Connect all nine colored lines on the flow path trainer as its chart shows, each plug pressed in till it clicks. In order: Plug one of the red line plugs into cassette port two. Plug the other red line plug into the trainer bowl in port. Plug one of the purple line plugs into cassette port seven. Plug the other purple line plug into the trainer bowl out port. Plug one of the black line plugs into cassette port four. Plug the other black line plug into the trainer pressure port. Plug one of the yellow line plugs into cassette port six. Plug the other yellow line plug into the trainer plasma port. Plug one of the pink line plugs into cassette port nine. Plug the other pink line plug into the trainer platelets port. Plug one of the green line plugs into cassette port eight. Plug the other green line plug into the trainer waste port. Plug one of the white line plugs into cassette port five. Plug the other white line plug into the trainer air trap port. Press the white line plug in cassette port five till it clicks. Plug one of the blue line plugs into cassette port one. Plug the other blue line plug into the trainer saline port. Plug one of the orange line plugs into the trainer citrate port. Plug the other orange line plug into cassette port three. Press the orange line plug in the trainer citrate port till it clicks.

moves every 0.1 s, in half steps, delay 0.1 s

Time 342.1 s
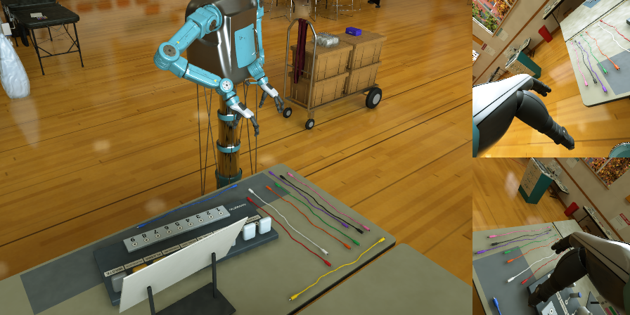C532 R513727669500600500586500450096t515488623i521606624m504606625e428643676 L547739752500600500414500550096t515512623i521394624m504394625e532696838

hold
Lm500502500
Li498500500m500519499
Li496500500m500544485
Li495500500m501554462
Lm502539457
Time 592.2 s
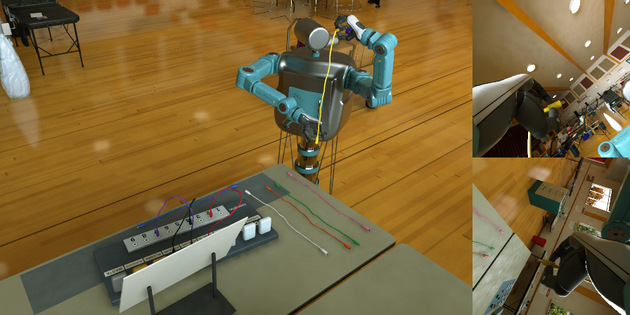C532 R589724641512543411599500513002t518534606i519556607m506544563e514687729 L599613668433544560532590470001t518465606i519444607m506454562e652677654

B491448522
B492452521
B493456519
B494461516
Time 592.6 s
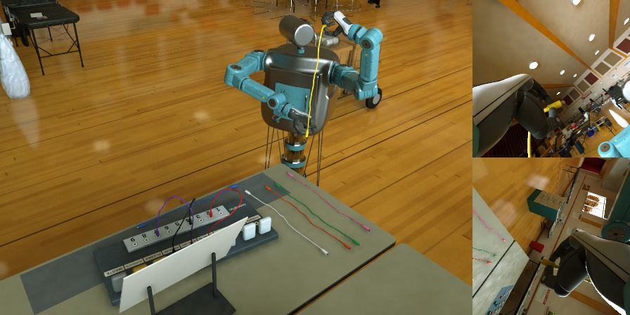C532 R582724654517543411598500519002t518534606i519556607m506544563e499687738 L590613681430544556534590472001t518465606i519444607m506454562e643677673

B494467514
B495472512
B496477510
B497483507
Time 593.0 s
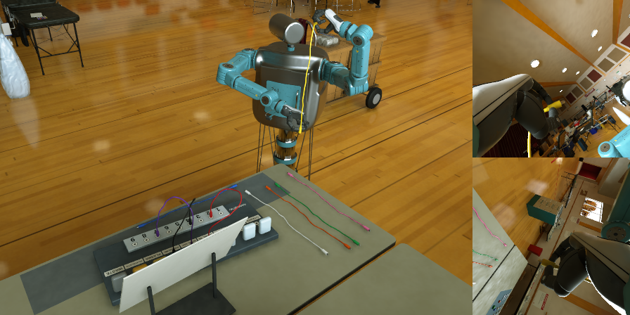C532 R575724663522543412597500524002t518534606i519556607m506544563e489687743 L582613692427544553535590474001t518465606i519444607m506454562e636677685

B498489505
B499495502
B501497502
B505493506
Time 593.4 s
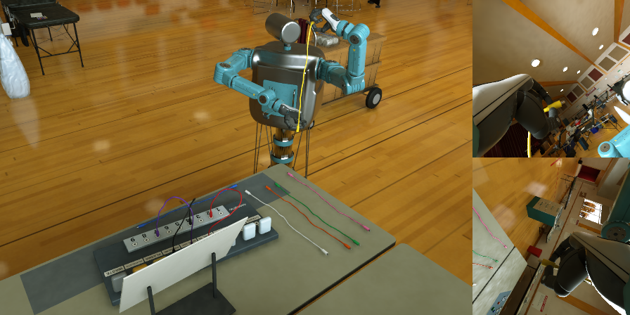C532 R574724666523543413597500525002t518534606i519556607m506544563e486687745 L579613694426544552535590475001t518465606i519444607m506454562e633677689

B510485512
B515478517
B519471522
B523466526
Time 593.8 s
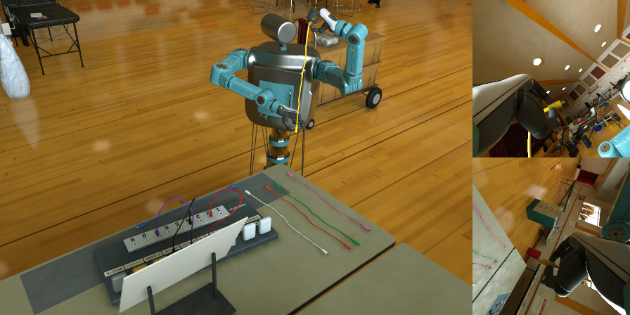C532 R571724664526543414596500529002t518534606i519556607m506544563e481687741 L575613693424544549536590476001t518465606i519444607m506454562e630677690

B527461531
B531456535
B534452538
B536449541
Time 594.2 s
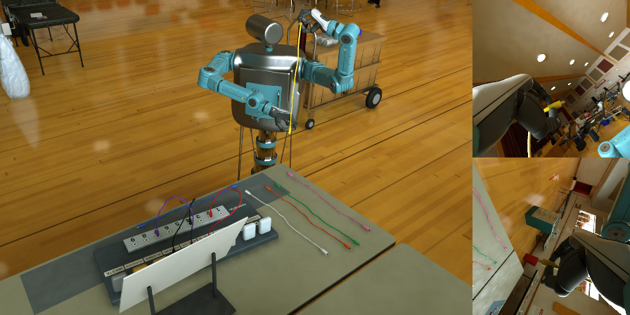C532 R563724661534543417592500538002t518534606i519556607m506544563e467687729 L565613690420543541538590480001t518465606i519444607m506454562e619677692

B538446543
B540444545
B541444546
B541444546
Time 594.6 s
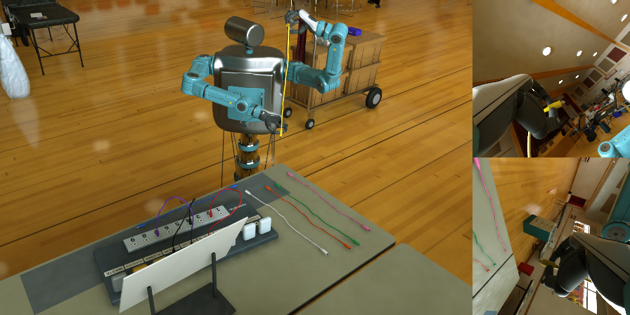C532 R552724655545543422586500550002t518534606i519556607m506544563e448687710 L550613684415544530541590485001t518465606i519444607m506454562e605677693

B540444545
B539445544
B538447542
B536450540
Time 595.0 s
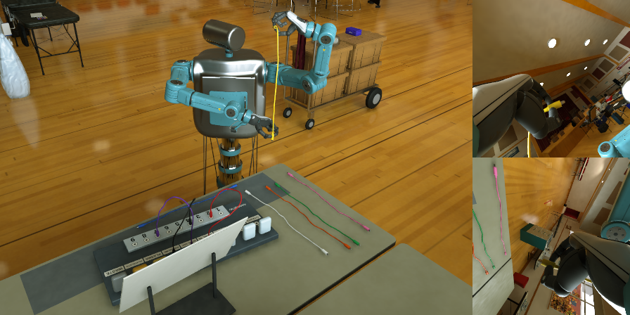C532 R543724647556543429579500562002t518534606i519556607m506544563e432687688 L537613675412544518543590491001t518465606i519444607m506454562e590677692

B533453537
B529458534
B525463530
B522469525
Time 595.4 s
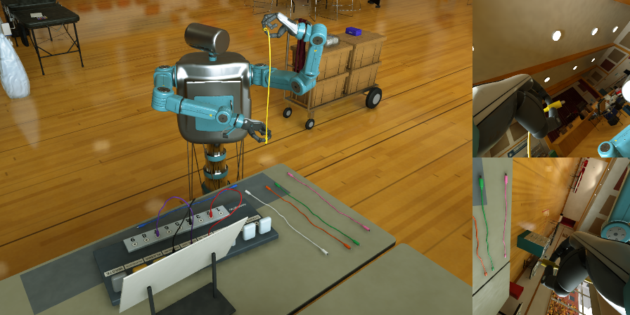C532 R536724640562543435572500569002t518534606i519556607m506544563e421687667 L528613667410544509543590495001t518465606i519444607m506454562e577677690

B518474520
B513481515
B508488510
B503494505
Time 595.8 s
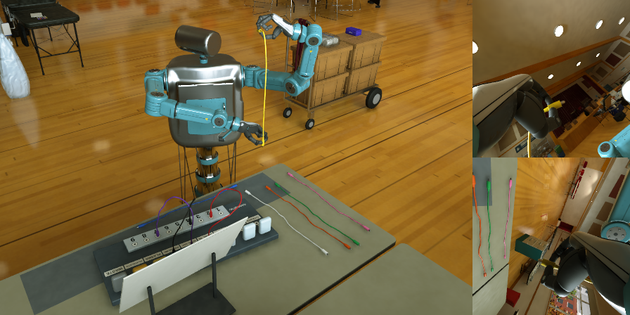C532 R533725635566543439568500574002t518534606i519556607m506544563e416687655 L522613662410544504544590498001t518465606i519444607m506454562e570677688

B501496503
B502492505
B505485511
B507477517
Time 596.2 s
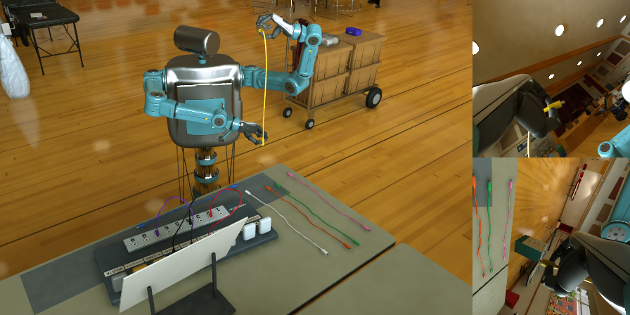C532 R532724636568543440566500575002t518534606i519556607m506544563e415687653 L522613662410543502543590499001t518465606i519444607m506454562e568677688

Rt499503499i501493497m500501500 B509470521
B511464525
B513458530
B515453534
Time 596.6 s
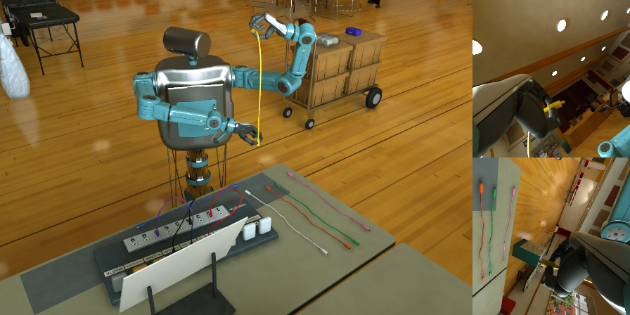C532 R527724635571543445561500579002t517534607i519556608m506545563e409687645 L514613661410543495543590502001t518465606i519444607m506454562e560677689

B517448538
B518444541
B519441543
B521438545
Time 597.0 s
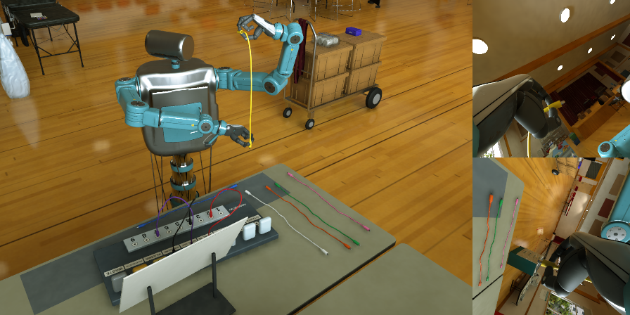C532 R519724632577543453553500585002t517533607i519556608m506545563e400687629 L504613657411543486543590506001t518465606i519444607m506454562e545677690

B522435547
B522433549
B522432550
B523432550
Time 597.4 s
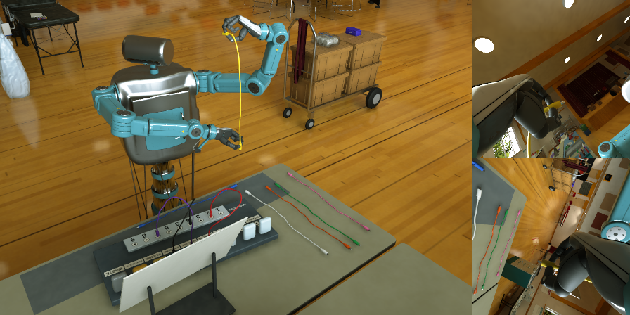C532 R507724627583543466538500592002t517533607i519556608m506545563e392687608 L488613649414544472542590513001t518465606i519444607m506454562e526677689

B523433549
B522434548
B521436547
B520439545
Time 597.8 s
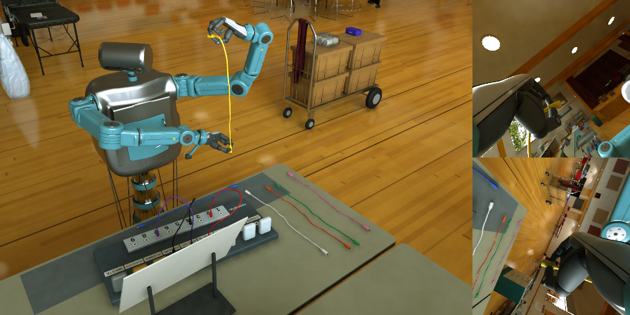C532 R497724621588543478524500597002t517533607i519556608m506545563e386687585 L475613640420544460539590519001t518465606i519444607m506454562e507677685

B519442542
B518446539
B516450536
B514455533
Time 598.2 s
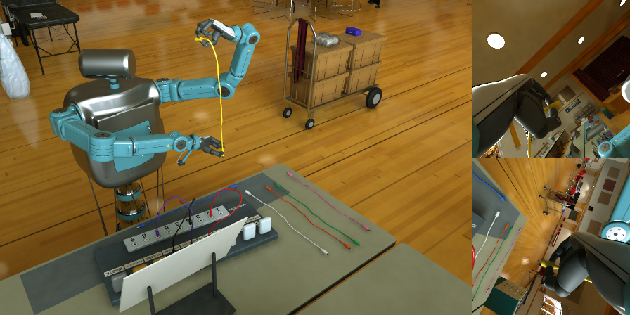C532 R489724615590543490511500599002t517533607i519556608m506545563e384687564 L465613630425544450536590524001t518465606i519444607m506454562e490677679

B512461529
B510467524
B508473519
Rt501504498 B506479515
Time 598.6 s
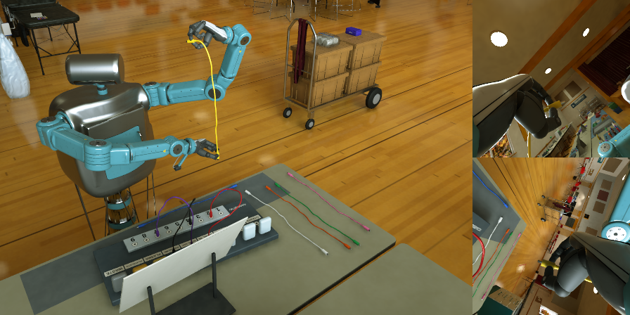C532 R485724611590543497504500600002t517533607i519556608m506545563e384687550 L460613624429544444535590527001t518465606i519444607m506454562e480677674

B504486510
B502494505
hold
hold
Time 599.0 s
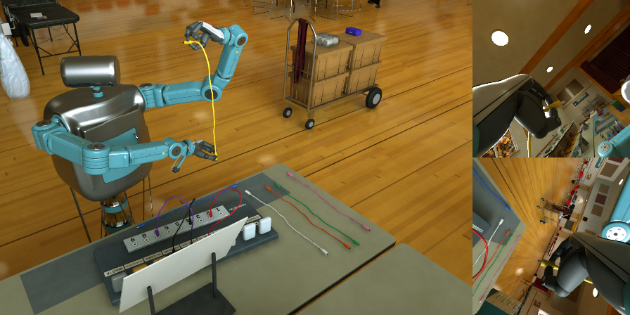C532 R483724609590543500500500600002t517533607i519556608m506545563e384687544 L457613621431544442534590528001t518465606i519444607m506454562e476677672

hold
hold
hold
hold
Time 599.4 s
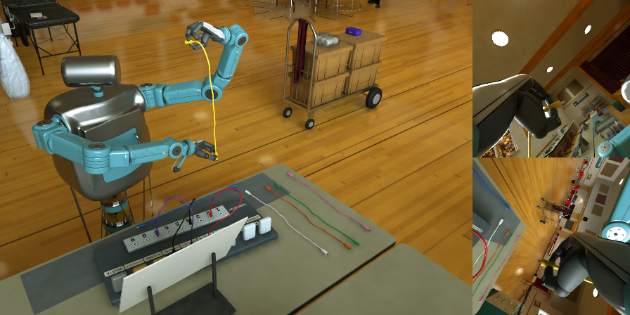C532 R484724609590543500501500600002t517533607i519556608m506545563e384687545 L458613622431544442534590528001t518465606i519444607m506454562e476677672

hold
hold
hold
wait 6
R492500495504500500500t501506497i502492496 L492500495
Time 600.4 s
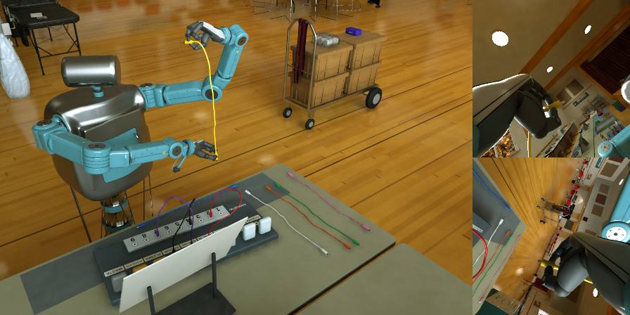C532 R484724609590543500500500600002t517533607i519556608m506545563e384687544 L458613622431544442534590528001t518465606i519444607m506454562e476677672

R481498485508498501500t501510494i502488492 L481500487
R462498471518496503500t502513493i503487491 L462504475
R443498460526494504500t502514493i502485491 L443508462
R426500447532496502500i501486491 L424508451
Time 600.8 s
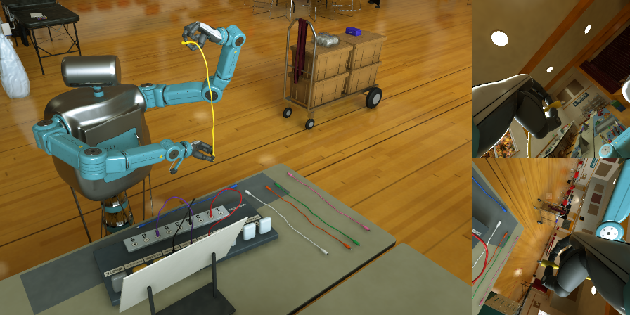C532 R480724606590544504499493600002t517534607i521555607m506545563e380693539 L454613619431544442534590528001t518465606i519444607m506454562e476679671

R414498440534498502500 L414508444
R405498436534502500500e390578449 L408504440e494506472
R403498436530504498500e383566458 L406500438e492494468
R403498436524510496500e377552466 L404496438e487488463
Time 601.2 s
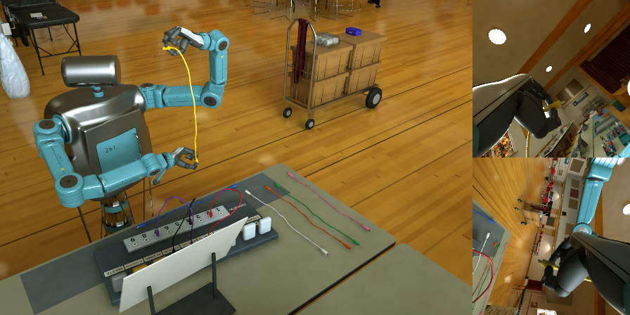C532 R462724594589543515499470595002t517534607i519555608m506545563e360711527 L437615608431544442534590528001t518465606i519444607m506454562e475682665

R405498436520514497500e376534474 L405496436e485484457
R409496432512518497500e376510478 L409496432e481478453
R413498430506520500500e381492482 L415496428e476476449
R419498425498522502500e387472486 L418496421e470474444
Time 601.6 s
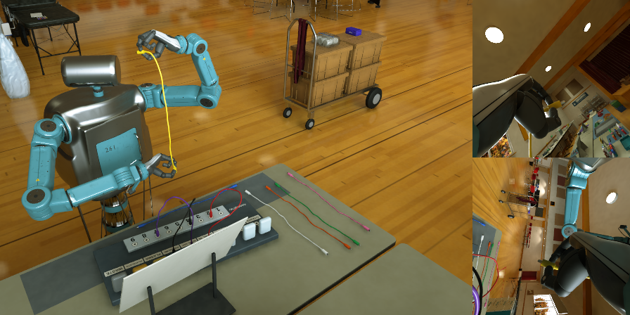C532 R443723580591539512507457590002t517534607i519555608m506545563e334717521 L417614594431544442534590528001t518465606i519444607m506454562e472678657

R422496419492522505500e393454491 L424496417e466474440
R426494417484520507500e395438495 L426496415e460474439
R428496419479518511500 L428498415e454474439
R434500418475514516500 L434502416e452482441
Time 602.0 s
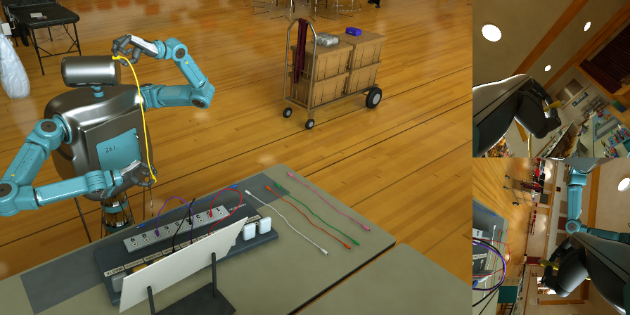C532 R428723565591542498520460590002t517534607i519555608m506545563e311708518 L402613579431544443534590528001t518465606i519444607m506454562e465673644

R443508422471510520500 L440510420e452486445
R453526435471508520500 L453528433
R463548452471504520500 L465548450
R468572474477502518500 L470570474
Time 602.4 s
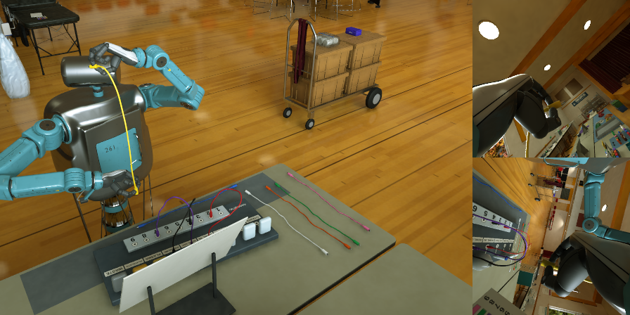C532 R413725546584550479533484593002t517534607i519555608m506545563e296698521 L388616560431544443534590528001t518465606i519444607m506454562e455670633

R469588490483502513500 L467588492
R460594507490500507500 L461594509e527544518
R451592519 L453592519
R448582530 L450582529
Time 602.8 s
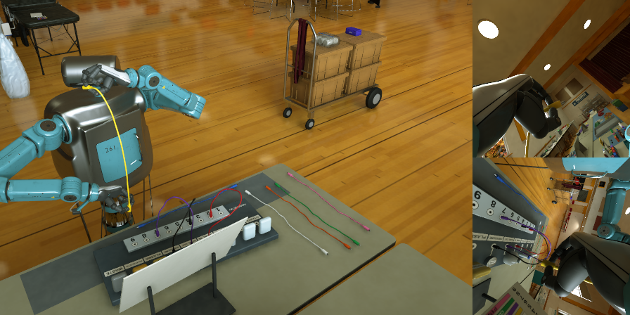C532 R406742543579554471535499594002t517534607i519555608m506545563e292699522 L380633557431543442533590528001t518465606i519444607m506454562e458680632

R450568533 L450568533
R462548527 L462548529
R475530518 L475530520e507484516
R490514507 L489514509e502500504
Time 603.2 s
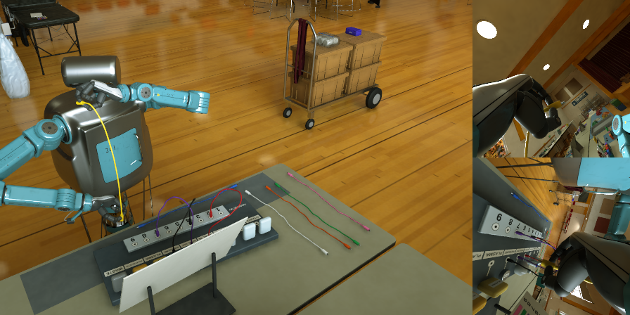C532 R397756549579554471535500594002t517534607i519555608m506545563e287701525 L371646562431543442534590527001t518465606i519444607m506454562e463678639

L496504502
R500500500
Rt502515492i503486492
hold
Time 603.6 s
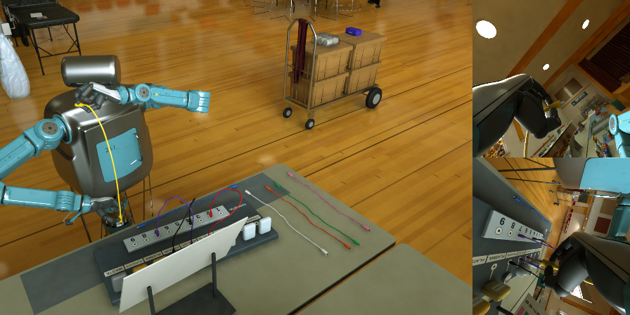C532 R395759550579554471535500594002t517534607i519555608m506545563e286701526 L369649564431543442534590528001t518465606i519444607m506454562e463678639

L500500500
hold
hold
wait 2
R502512498 L502510498
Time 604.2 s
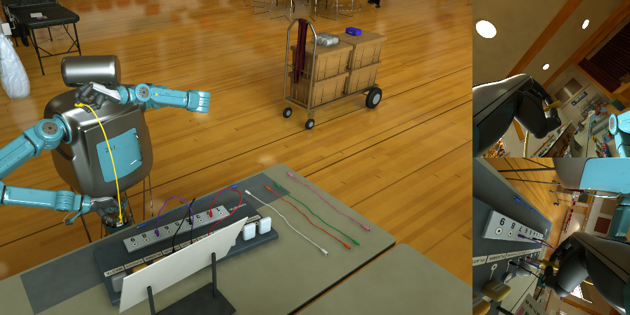C532 R395759550579554471535500594002t517534607i519555608m506545563e286701526 L369649564431544442534590528001t518465606i519444607m506454562e463678639

R502526498 L502526498
R504546498498500502500 L504552498
R506566498 L506574500
R512584499 L512590497
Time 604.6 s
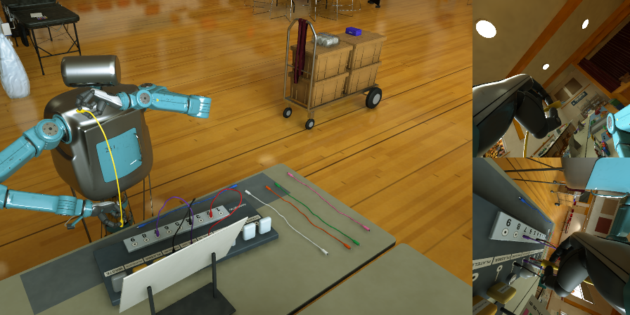C532 R395764550579554471535500594002t517534607i519555608m506545563e288704525 L370655564431544442534590528001t518465606i519444607m506454562e463683638

R518590497e517584519 L520596497
R525588490e522586523 L528590492
R535582486e532580522 L537578487
R545568481 L547562483e520436535
